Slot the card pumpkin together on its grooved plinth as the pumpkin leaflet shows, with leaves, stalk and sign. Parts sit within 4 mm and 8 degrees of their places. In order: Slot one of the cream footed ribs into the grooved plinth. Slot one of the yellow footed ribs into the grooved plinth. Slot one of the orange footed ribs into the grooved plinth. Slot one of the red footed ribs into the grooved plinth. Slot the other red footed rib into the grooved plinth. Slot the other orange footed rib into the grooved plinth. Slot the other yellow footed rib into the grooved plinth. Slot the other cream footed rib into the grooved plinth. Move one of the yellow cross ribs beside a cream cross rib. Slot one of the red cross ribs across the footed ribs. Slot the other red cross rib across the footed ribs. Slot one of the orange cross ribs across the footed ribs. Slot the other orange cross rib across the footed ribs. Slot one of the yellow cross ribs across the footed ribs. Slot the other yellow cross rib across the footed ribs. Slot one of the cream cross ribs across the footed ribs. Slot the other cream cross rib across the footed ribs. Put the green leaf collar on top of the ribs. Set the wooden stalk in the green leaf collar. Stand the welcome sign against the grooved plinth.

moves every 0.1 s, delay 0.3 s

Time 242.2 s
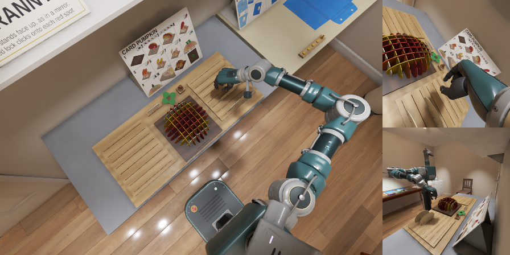C573 R535716366490599502405490530005t515533624i516562626m507544574r490541566l479539560e627654309

R521523515499520497500
R522525515499519497500
R520526514498517498500
R516524511499513498500
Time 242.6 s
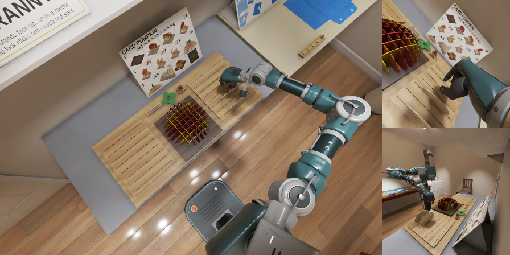C573 R543724372495600502417495555005t515533624i516562626m507544574r490541566l479539560e628655309

R509522505500508499500
R503515500
R501507499500501500500
hold
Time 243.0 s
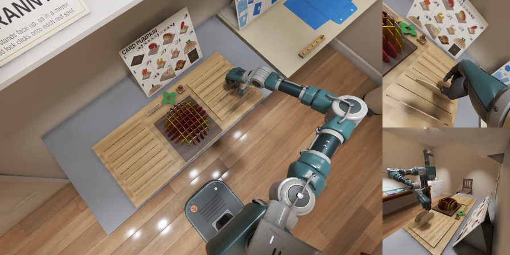C573 R551735379499600500432499573005t515533624i516562626m507544574r490541566l479539560e626656310

hold
hold
hold
R500507497t500504500i501494500
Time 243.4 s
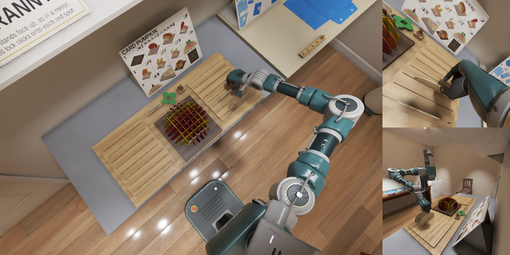C573 R552739379499600500434499575005t515533624i516562626m507544574r490541566l479539560e625657311

R501515497
R502517497501500499500t500504500i501494500
R501512498t499504500i500494500
R500506498t499504500i500494499
hold
Rt500501500
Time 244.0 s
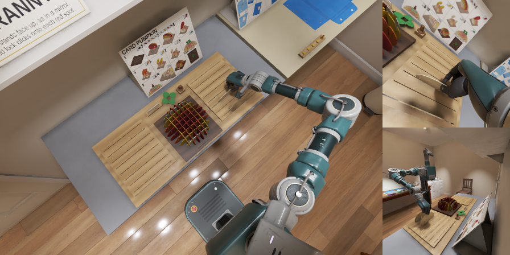C573 R552744379499600500434499575000t515536624i516556626m507544574r490541566l479539560e624657311

Rt501506498i501496499m500500499r500500499l500500499
R500498498t501508497m500500497r500500497l500500497
R499490498
R496480496500498500500t501506498m500500497r500500497
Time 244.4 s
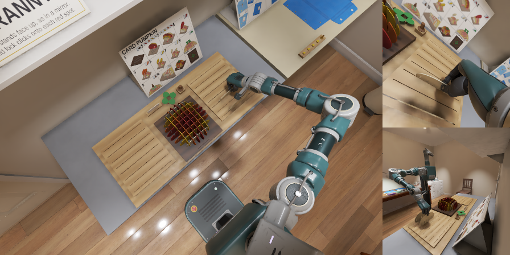C573 R552745379500600501434499575000t515537625i517550625m507544574r490541566l479539560e624658312

R488472490500493501500i501495498m500500497r500500497l501501498
R478469484500487501500
R471467480500483500500i500495498m500500497r500501498l500501498
R467467478500482500500e497494504
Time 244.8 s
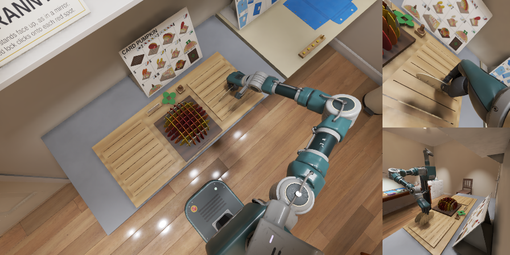C573 R552742379500600501433499575000t515538624i517551626m507544571r490540563l479539557e625657311

R466468476500481501500e495494505
R466468475500480501500e493495506
R466470475500480501500e491496508
R465471475500480501500
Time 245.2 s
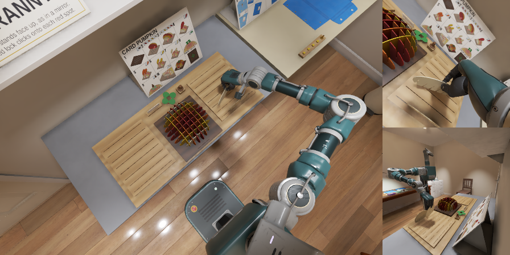C573 R542729372499600501419499559000t515539624i517552625m507544568r490541561l479540555e625655311

R465473476499481501500
R464475475499481501500
R464478474500481501500
R463482473500480501500
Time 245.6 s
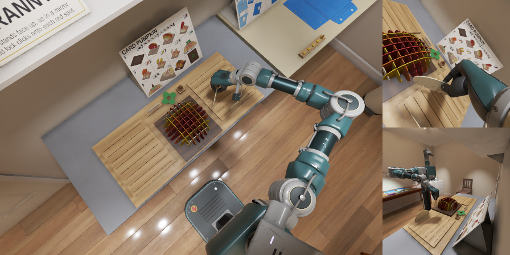C573 R528717362497600501406497534000t515539624i517552625m507544567r490541561l478540554e622653314

R463487471499481501500
R463491470499481501500
R464496468500481501500
R465499467500481501500
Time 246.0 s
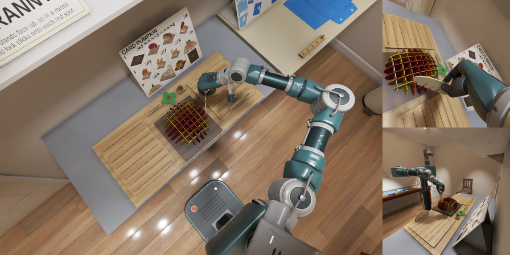C573 R513708352496600500400496507000t515539624i517552625m507544567r490541561l478540554e613652319

R465503465500481501500
R465506464499481501500
R466509463499481501500
R467510463499481501500
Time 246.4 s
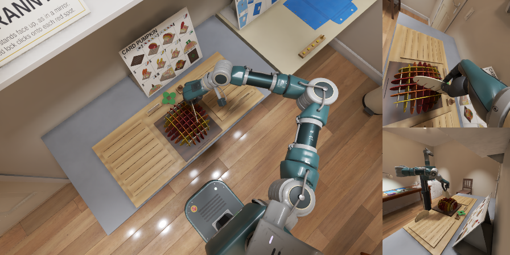C573 R498706340496600498402495480000t515539624i517552625m507544567r490541561l478540554e602653324

R470513465500483501500
R475516470500486501500
R485518481500491501500e480492503
R494518490
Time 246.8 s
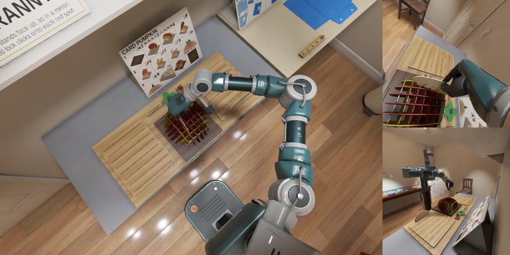C573 R484709325495600496411494454000t515539624i517552625m507544567r490541561l478540554e587656329

R499510498
hold
hold
hold
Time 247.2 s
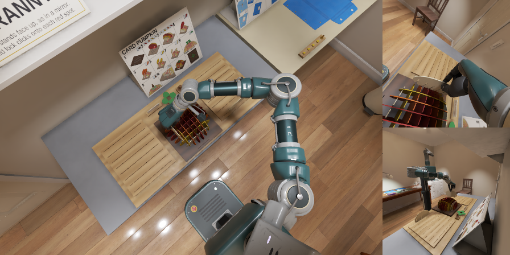C573 R477716317495600495419493442000t515539624i517552625m507544567r490541561l478540554e578655330

hold
R498506499500501500500
R497512499500502500500
R498517499500502500500
